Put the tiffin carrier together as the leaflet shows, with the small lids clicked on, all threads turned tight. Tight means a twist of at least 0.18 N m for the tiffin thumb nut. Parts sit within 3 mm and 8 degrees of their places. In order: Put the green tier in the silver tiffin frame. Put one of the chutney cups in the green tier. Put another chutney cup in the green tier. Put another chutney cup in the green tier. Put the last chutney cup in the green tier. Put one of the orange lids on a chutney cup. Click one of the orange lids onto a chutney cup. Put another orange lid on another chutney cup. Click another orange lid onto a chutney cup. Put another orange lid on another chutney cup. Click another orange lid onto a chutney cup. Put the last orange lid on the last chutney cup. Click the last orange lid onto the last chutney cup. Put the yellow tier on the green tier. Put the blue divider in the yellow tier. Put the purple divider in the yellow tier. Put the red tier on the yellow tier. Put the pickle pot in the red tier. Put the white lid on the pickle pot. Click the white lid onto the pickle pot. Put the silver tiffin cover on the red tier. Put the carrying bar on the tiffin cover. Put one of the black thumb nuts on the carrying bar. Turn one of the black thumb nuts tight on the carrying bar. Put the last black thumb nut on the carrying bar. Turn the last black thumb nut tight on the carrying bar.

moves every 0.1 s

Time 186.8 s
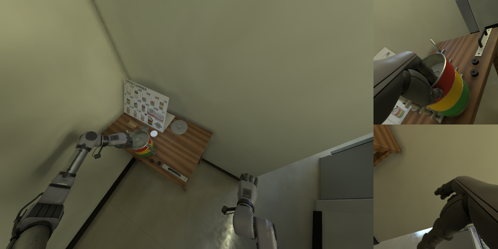C558 R575684268545588517518473595096t515488623i526605624m505606625r484606622l460602603e559648154 L407688326519598508410520463000t516462624i521446626m505450625r489449621l469441609e380629237 E512558

L500499499l500499500
Lt500499499i500499499m500499499r500499499l500498500
L500499500t500499499m500499499r500498500l500498500
L500498500t500503500i500495500m500495500r500495500l499495500
L500496500t499508500i501491499m500489500r499490501l498492500
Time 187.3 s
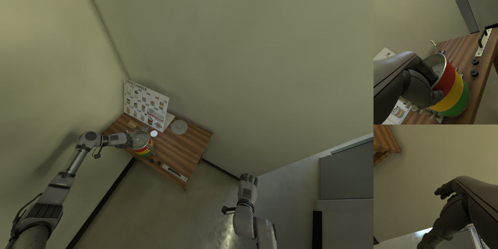C558 R575684267544588517518473595096t515488623i526605624m505606625r484606622l460602603e559648154 L407687326519598508410520463006t516465623i521442626m505446624r488445621l468436609e379629237 E512558

L500492500t499512501i501489500m500487501r499488501l498490500
L500486500t500512501i501490500m500487501r499488501l498490500
L498479500500501501500t500509501i501492501m500490501r499490500l498492500
L496474500499503501500t500504500i500495500m500494500l499496500
L498477501499505502500t500501500i500498500l500499500
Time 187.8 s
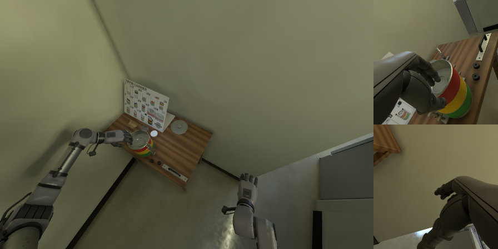C558 R575684267544588517518473595096t515488623i526605624m505606625r484606622l460602603e559648154 L406678326517598507408519465034t515478624i523429626m505429625r487429622l466424609e375624237 E512558

L505483503499507503500l500501500
L508492503499506503500l500502500
L506497501l501503500
hold
Ll500502500
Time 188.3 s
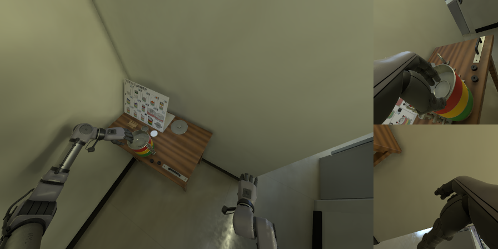C558 R575684267544588517518473595096t515488623i526605624m505606625r484606622l460602603e559648154 L408675327515599505406515471034t515478624i523429626m505429625r487428622l466427609e376624240 E512558

hold
Li500498500
Lt500508502i501490502m500494501r500505498l500502500
Lt500520502i502478502m500483502r501519486l503515496
Lt500528499i502475500m500473501r502530467l506532479
Lt500524497i502478497m500473499r501524454l506531461
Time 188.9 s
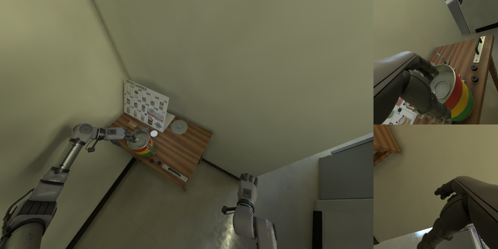C558 R575684268544588517518473595096t515488623i526605624m505606625r484606622l460602603e559648154 L408675327515599505406516471082t515502625i525403627m505406627r489456596l472455595e376624240 E512558

Lt500515497r500510463l503516461
Lr500502483l500503477
Lr500500494l500499490
Lr500499497l500500495
Ll500500497 B500503497
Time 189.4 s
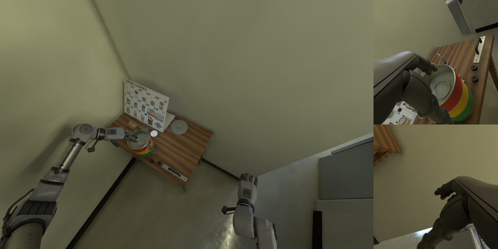C558 R575684267545588517518473595096t515488623i526605624m505606625r484606622l460602603e559648154 L408675327515599505406516471096t515512623i526397625m505394626r489460567l473463561e376624240 E512558

B501513489
B503526477
B506539466
B508550456
B509559448
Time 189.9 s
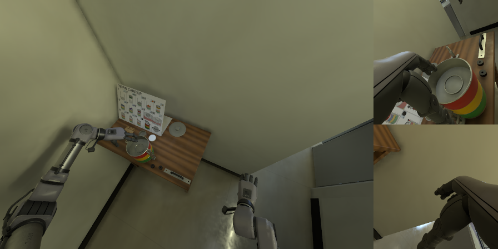C557 R577683270545588516519473594096t515488623i526605624m505606625r484606622l460602603e563647158 L411674332515599505405516472096t515512623i526397625m505394626r489460566l473463560e380623242 E512558

B510563444
B511564443
L501500501 B511563444
B509557450
B508550456
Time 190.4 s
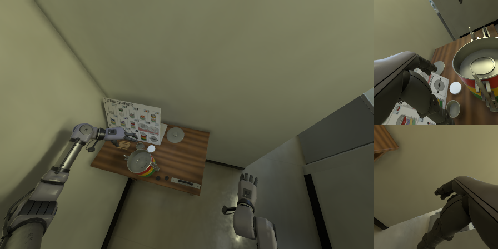C559 R573686261544588517518473595096t515488623i526605624m505606625r484606622l460602603e558650148 L407676321515599505406515471096t515512623i526397625m505394626r489460566l473463560e375626234 E512558

B506540465
B504526477
B501512489
hold
hold
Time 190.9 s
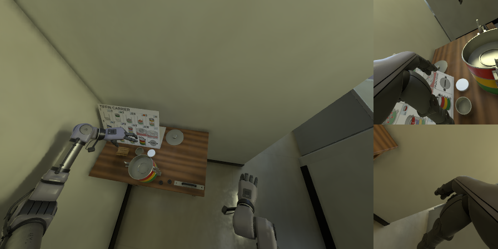C558 R579687271545588517518473595096t515488623i526605624m505606625r484606622l460602603e563651158 L412677331515599505406515471096t515512623i526397625m505394626r489460566l473463560e380627245 E512558

hold
hold
hold
hold
L502510501500503501500t500495501i500501500
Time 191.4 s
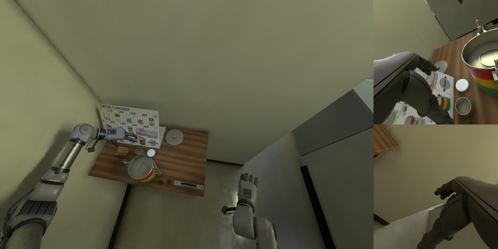C558 R578687272545588517518473595096t515488623i526605624m505606625r484606622l460602603e563651158 L412678331515599505405515471096t515512623i526397625m505394626r489460566l473463560e380627245 E512558

L503521502499506503500t500491501i500504500m500504499
L506533503498509505500t500489501i499506500m500507500
L507541503499511506500t500489500i499506499m500510500
L508546503499512507500t500493500i500505498m500510500
L508545503499512507500t500494500i499506499m500511500
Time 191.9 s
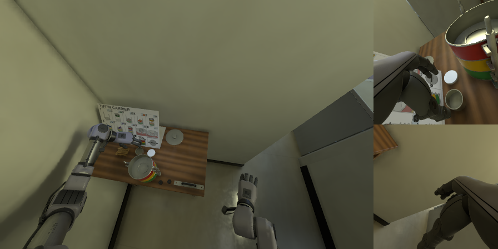C558 R578687272545588517518473595096t515488623i526605624m505606625r484606622l460602603e562651158 L415697333506600501401506488074t515497624i525408625m505407625r489460566l473463560e396637253 E512558

L508538503499510507500t500495500i500504500m500505500
L506530502500508506500i500505500m500505500
L503517500500505504500t500489500i500505500m500504500r500500499l500499499
Lt500499500i500501500m500501500
Lt500502500i500500501m500501500
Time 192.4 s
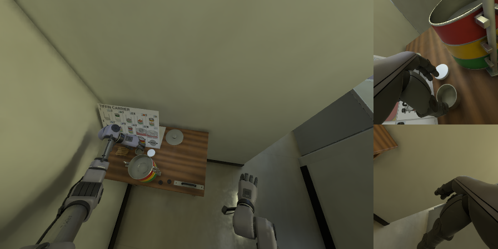C558 R578687272545588517518473595096t515488623i526605624m505606625r484606622l460602603e562651158 L417708333500600500400500499059t515488624i524414625m505413625r489460566l473462559e407641260 E512558

Li500499500
L499502501r500500501l500500501
L500512501
L500521501
L501523500
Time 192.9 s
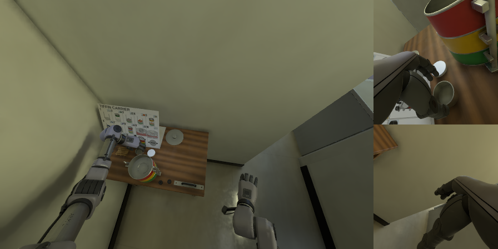C558 R578687272545588517518473595096t515488623i526605624m505606625r484606622l460602603e563651158 L417713333500600500400500498063t515492624i524413625m505414625r489460566l473462560e410640262 E512558

L501520500
L500513500
L500508500
L500504500
hold
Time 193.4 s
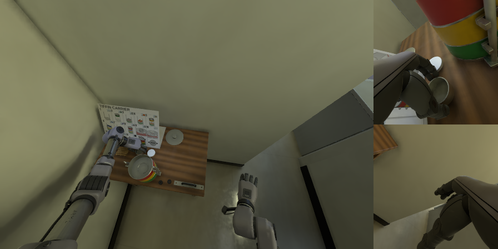C558 R578687272545588517518473595096t515488623i526605624m505606625r484606622l460602603e562651158 L417719333500600500400500498063t515492624i524413625m505414625r489460566l473462560e413639266 E512558

hold
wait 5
Lt500496500i500504500m500504500
Lt500495500i500505500m500505500
Lt500495500i500505500m500505500
Lt500495500i500505500m500505500
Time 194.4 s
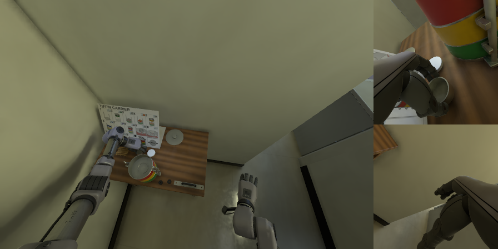C558 R578687272545588517518473595096t515488623i526605624m505606625r484606622l460602603e563651158 L417718333500600500400500498053t515487624i524419625m505419625r489460566l473462560e413639265 E512558

Lt500496500i500505500m500505500
Lt500501500i500505500m500502500
Lt500498500i500501500
Lt501489499i500503500m500504499r500500498l500500498
Lt501481497i500506499m500507498r500500497
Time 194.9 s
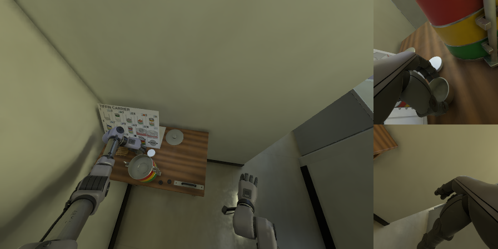C558 R578687272545588517518473595096t515488623i526605624m505606625r484606622l460602603e563651158 L417718333500600500400500498050t515487624i523421626m505421625r489460566l473462559e413639265 E512558

Lt501480497i499508499m500509498r500500497l500500497
L500498500t501480497i499510499m500511498r500500497
L500495500i499511499r500500497l500500498
L500489500t502481497r500500497l500500498
L500482500r500500497l500500498
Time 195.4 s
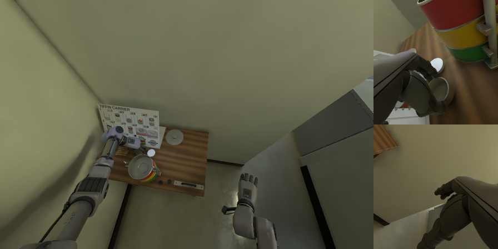C558 R578687272545588517518473595096t515488623i526605624m505606625r484606622l460602603e563651158 L417716333500600500400500498048t515485624i523422626m505422626r489460561l473462556e412640264 E512558

L500470499
L500458498500501499500i499510498r500499497l500499498
L500449497500502499500
L501444496
L504442494500502500500i499509499r500499499l500499498
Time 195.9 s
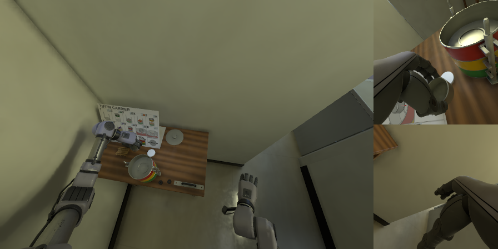C558 R578687272544588517518473595096t515488623i526605624m505606625r484606622l460602603e563651158 L417694332500600501400500500048t515485624i523422625m505422626r488459557l473461553e401639256 E512558

L506443491499503500500
L511446485499503499500
L516452477500503499500
L523466467499504499500
L528483458499505499500
